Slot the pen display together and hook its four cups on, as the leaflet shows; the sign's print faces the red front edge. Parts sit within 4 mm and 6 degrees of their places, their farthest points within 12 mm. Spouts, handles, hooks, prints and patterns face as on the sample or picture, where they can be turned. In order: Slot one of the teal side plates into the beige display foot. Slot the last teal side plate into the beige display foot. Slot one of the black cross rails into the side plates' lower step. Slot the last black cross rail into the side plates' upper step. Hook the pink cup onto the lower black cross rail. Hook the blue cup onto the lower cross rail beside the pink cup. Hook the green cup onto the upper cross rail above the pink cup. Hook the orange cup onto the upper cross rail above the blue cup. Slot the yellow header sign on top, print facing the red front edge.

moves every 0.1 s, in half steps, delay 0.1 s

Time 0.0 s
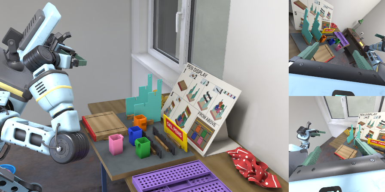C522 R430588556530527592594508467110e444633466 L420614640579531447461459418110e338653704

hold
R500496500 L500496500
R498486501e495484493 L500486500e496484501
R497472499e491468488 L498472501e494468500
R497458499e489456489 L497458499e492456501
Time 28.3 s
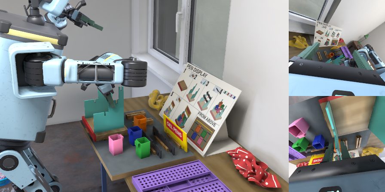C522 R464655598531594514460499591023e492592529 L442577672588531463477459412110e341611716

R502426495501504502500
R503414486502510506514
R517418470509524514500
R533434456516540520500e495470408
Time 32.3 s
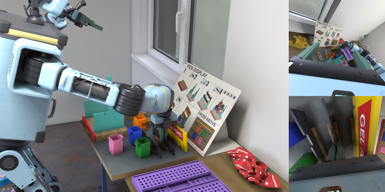C522 R524689575500600501591500540004e488612511 L442577672588531463477459412110e341611716

hold
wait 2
R500478500
R500454500
R494432502501500497500
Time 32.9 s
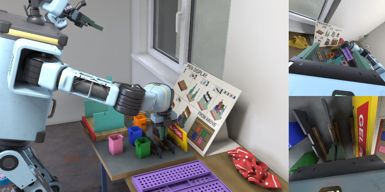C522 R524684575500600501591499540004e488610510 L442577672588531463477459412110e341611716

R484422504500500496500
R473412508505500490500e503454467
R464406511510500481500
R456404514512500476500
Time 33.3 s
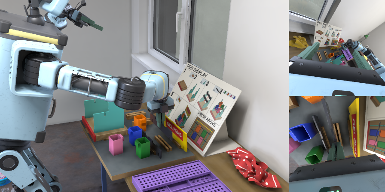C522 R519666577509599505591490540004e489601502 L442577672588531463477459412110e341611716

R452404516514500475500
R449408519515500477500
R446410522515502482500
R439414525513502489500
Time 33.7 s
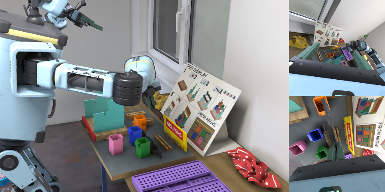C522 R508646581526595515588470537004e487594496 L442577672587531463477459412110e341611716

R433418525509500496500
R426426530505500502500e509464524
R420434537504500505500e512462538
R416446542505498507500
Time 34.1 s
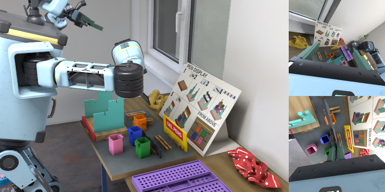C522 R492629587527594520588468535004e489587501 L442577672588531463477459412110e341611716

R411460546505498509500
R408476550502500512500
R405496555497498516500
R408516556488498519500
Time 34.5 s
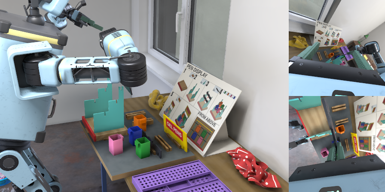C522 R472624598518596522590475536004e491583516 L442577672588531463477459412110e341611716

R410532555482498522500
R417548552478496521500e491514608
R427562549478496517500
R439574542483498513500
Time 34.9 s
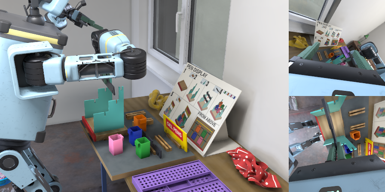C522 R454634609504600507591494540004e490587539 L442577672588531463477459412110e341611716

R452582533488500509500
R474576521
R488566509
R496552501
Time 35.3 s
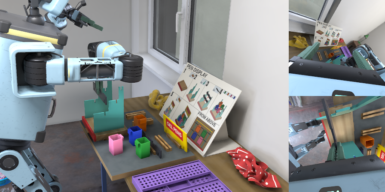C522 R447650614500600501592500540004e487596548 L442577672588531463477459412110e341611716

R500540500500500500500
R500526500
R500514500
hold
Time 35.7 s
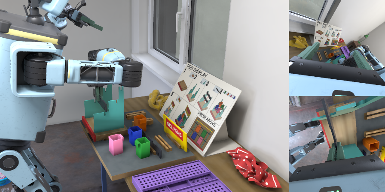C522 R447656614500600501592500540004e487600548 L442577672588531463477459412110e341611716

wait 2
R500502500
R498506501
R497510499
R499510498
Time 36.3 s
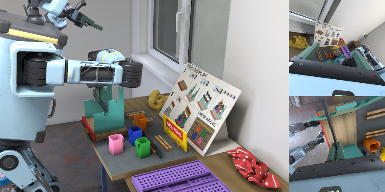C522 R447657614500600501592500540004e487601548 L442577672588531463477459412110e341611716

R500510500
R500510500
R500512500
R500512500
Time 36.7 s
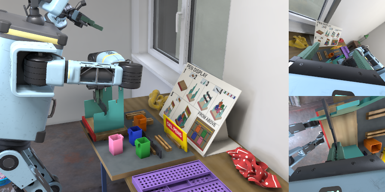C522 R447660614500600501592500540004e486602548 L442577672588531463477459412110e341611716

R500512500
R500512500
R500512500
R500512500
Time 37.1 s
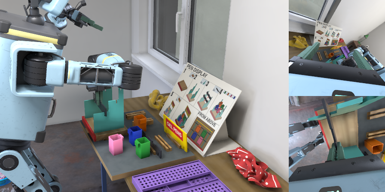C522 R447662614500600501592500540004e486603548 L442577672588531463477459412110e341611716

R500512500
R500512500
R500516500
R500516500
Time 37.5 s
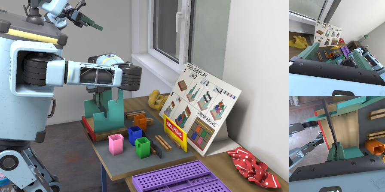C522 R447664614500600501592500540004e486605548 L441577672588531463477459412110e341611716

R501514497
R501512497
R502512499
R500512500
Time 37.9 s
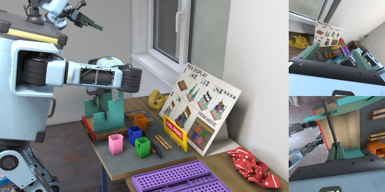C522 R447667614500600501592500540004e486606548 L441577672588531463477459412110e341611716

R500512500
R499514498
R499520498
R499522498
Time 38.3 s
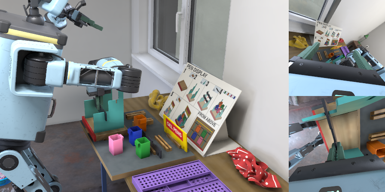C522 R447668614500600501592499540004e486606548 L441577672588531463477459412110e341611716

hold
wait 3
R499512498
R499502498
R499500498
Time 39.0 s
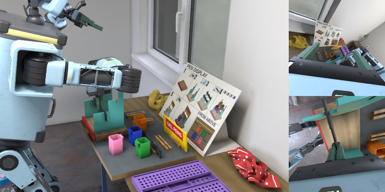C522 R447668614500600501592499540004e486606548 L442577672587531463477459412110e341611716

R500500500503500501518
hold
hold
R500500500500500500500
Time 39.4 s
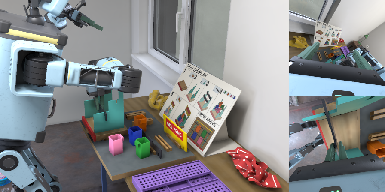C522 R447668614500600501591499540022e486606548 L441577672588531463477459412110e341611716

R500496500
R500476500
R500452500
R505436490
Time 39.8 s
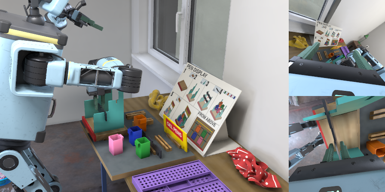C522 R447664614500600501591499540022e486603548 L442577672588531463477459412110e341611716

R512432474500500500514
R527434452
R540438431e522456421
R557448423
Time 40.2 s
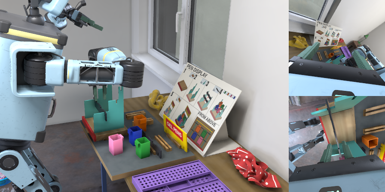C522 R451650607500600502591499540036e490595537 L441577672588531463477459412110e341611716

R570458425
R582470433
R591480440502500499500
R599496450510500492500
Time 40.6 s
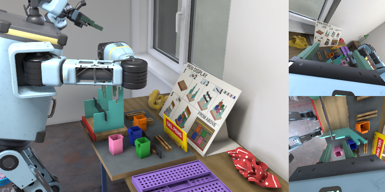C522 R466641591500600502591499541036e491591515 L442577672588531463477459412110e341611716

R604510459517500487500
R602526464515502488500
R596540466510502492500
R588556467506500498500
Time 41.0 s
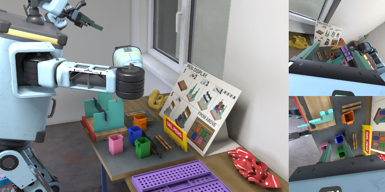C522 R488644582508599512591488539036e488594498 L442577672588531463477459412110e341611716

R579568466506500504500e485522461
R564578465507498514500
R551584464507498523500
R538584464505498519500
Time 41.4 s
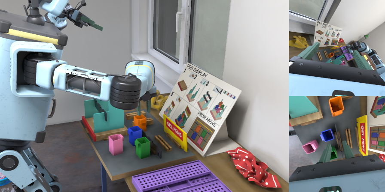C522 R504659575500599517592493539036e485600491 L442577672588531463477459412110e341611716

R527578470505498513500
R516560479
R507540489
R502520495
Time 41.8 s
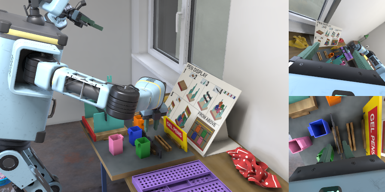C522 R510674569492598520591500540036e483606490 L442577672588531463477459412110e341611716

R500510500
R500504500
hold
R500500500
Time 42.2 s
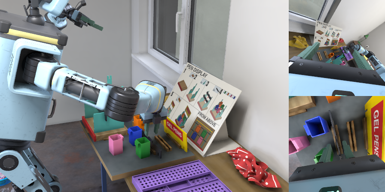C522 R510677569492598520592499540036e483606490 L442577672588531463477459412110e341611716

hold
R500502500
R500516500
R497534499
R497546499
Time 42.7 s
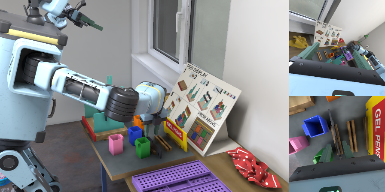C522 R510680569492598519592499540036e483608490 L442577672588531463477459412110e341611716

R498548501
R501540502
R500530500
R499516498
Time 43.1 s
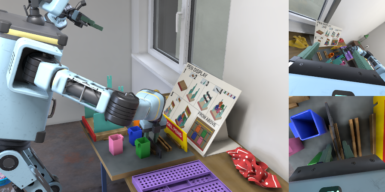C522 R510689569492598520592499540036e483612492 L442577672588531463477459412110e341611716

hold
hold
R500500500500500500464
hold
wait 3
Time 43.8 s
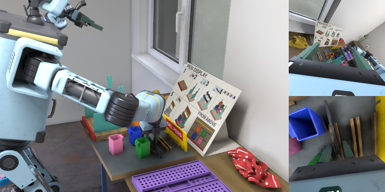C522 R509689569492598520592499540030e482612492 L442577672588531463477459412110e341611716

hold
hold
hold
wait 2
R500476500
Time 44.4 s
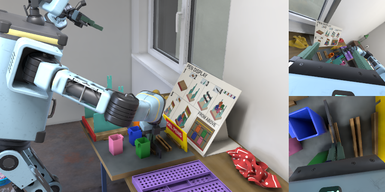C522 R509689569492598520592499540004e482612492 L442577672588531463477459412110e341611716

R500452500
R499436503e505466490
R498428505
R493414515499500498500
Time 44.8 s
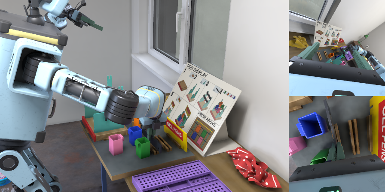C522 R509679569492598520592499540004e483606490 L442577672588531463477459412110e341611716

R485404527500500496500
R477402541499502492500
R471408549500502487500
R470414556500502483500
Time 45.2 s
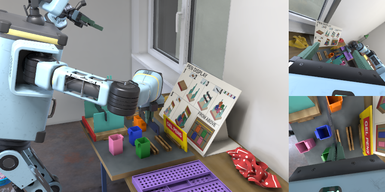C522 R505659576497598519592495539004e486599492 L442577672588531463477459412110e341611716

R465418560501502485500e519462544
R460418564501502491500e520460552
R456420564e518462553
R450424561503500501500
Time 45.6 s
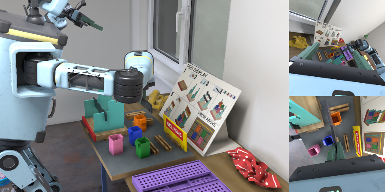C522 R497641589506598520591486538004e490591503 L442577672588531463477459412110e341611716

R444428562503500503500
R436436563503498507500
R427444562500498513500
R419458563499498515500
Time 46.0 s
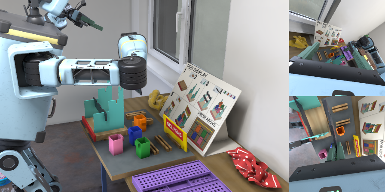C522 R484626602502598521592489538004e492585517 L442577672588531463477459412110e341611716

R414474562497496516500
R416498561499496513500e497494576
R425522556
R445546540501500502500
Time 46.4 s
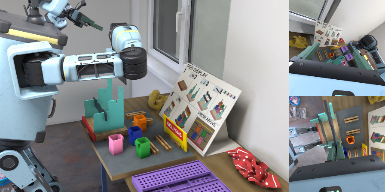C522 R466623615492598520591499541004e491583533 L442577672588531463477459412110e341611716

R466560523
R485564510
R495560504
R498552501
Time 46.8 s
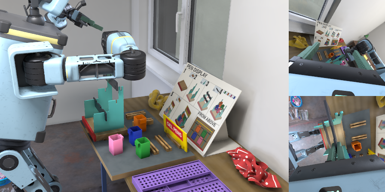C522 R460635620492598520591499540004e490590537 L442577672588531463477459412110e341611716

R499542498
R502526499
R502514499
R500506500
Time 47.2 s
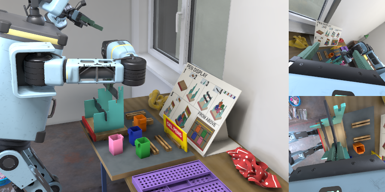C522 R460643620492598520591499540004e490594537 L442577672588531463477459412110e341611716

hold
hold
hold
R502502499
R503506501
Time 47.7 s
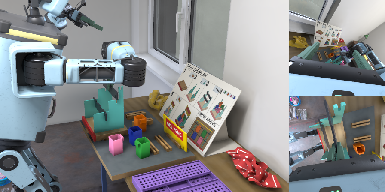C522 R460644620492598520591499540004e490594537 L442577672588531463477459412110e341611716

R503508501
R502510499
R502512499
R500512500
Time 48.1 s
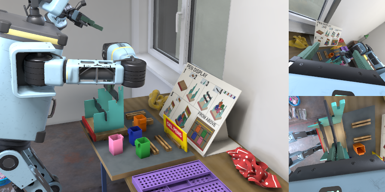C522 R460646620492598520591499540004e490595537 L442577672588531463477459412110e341611716

R500510500
R500512500
R498512501
R500512500
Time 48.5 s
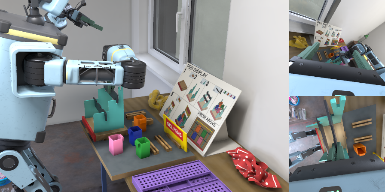C522 R460648620492598520591499540004e490597537 L442577672588531463477459412110e341611716

R500512500
R499514498
R499514498
R500512500
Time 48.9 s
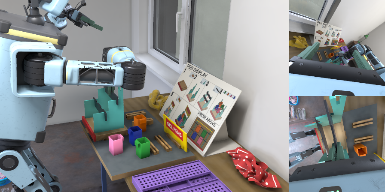C522 R460651620492598520591499540004e490598537 L442577672588531463477459412110e341611716

R500512500
R499512498
R499512498
R500512500
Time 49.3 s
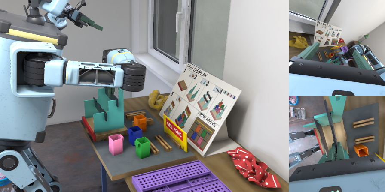C522 R460653620492598520591499540004e490599536 L442577672588531463477459412110e341611716

R500514500
R500514500
R499512498
R499514498501500502500
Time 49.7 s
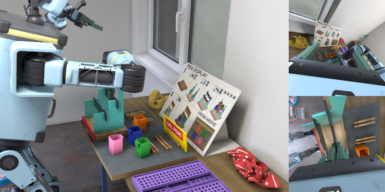C522 R460655620492598520591499540004e490600537 L441577672588531463477459412110e341611716

R498520501
R498522501
hold
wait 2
R499520498
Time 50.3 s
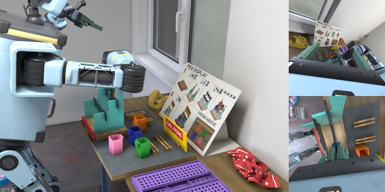C522 R460655620492598520591499540004e490600537 L441577672587531463477459412110e341611716

R499512498
R499504498
R498502501
R498502501501500502518
hold
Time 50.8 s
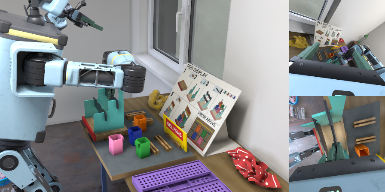C522 R460655620492598520591500540004e490600537 L442577672588531463477459412110e341611716

hold
hold
R500494500
R500476500
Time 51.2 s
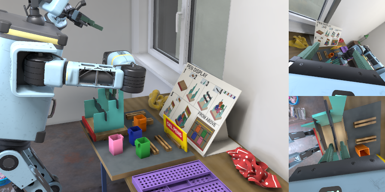C522 R460655620491598520591500540022e490601536 L442577672588531463477459412110e341611716

R502454499e503468501
R502434499500502500500
R502422495500504500540
R504420482500514500540
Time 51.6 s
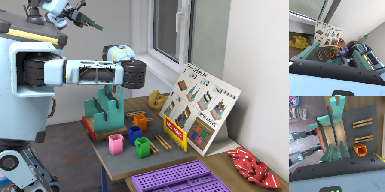C522 R460644620491598520592500539024e490593536 L442577672588531463477459412110e341611716

R508426465500524500540
R512442442500540500530
R516464423498554501500
R518490412498562501500
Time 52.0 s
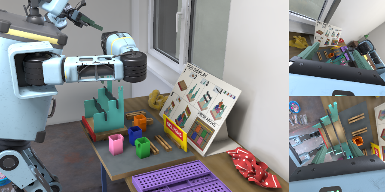C522 R462629610496598522599500517076e492585525 L442577672588531463477459412110e341611716

R518512410498564501500e497494413
R516532413498562501500
R515544415500560500500
R515556420500556500500
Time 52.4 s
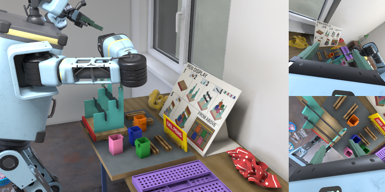C522 R466633591506598521596500471076e490587506 L442577672587531463477459412110e341611716

R514564422498552501500
R513572427498550501500
R513576431497548499500
R511578432499546498500e471534440
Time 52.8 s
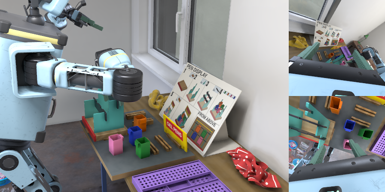C522 R469647575513598517577501436076e485595491 L442577672588531463477459412110e341611716

R510576434500544500500e469530441
R509570443500538500500e471530451
R505562457500530500500e477528466
R504546475500518500500
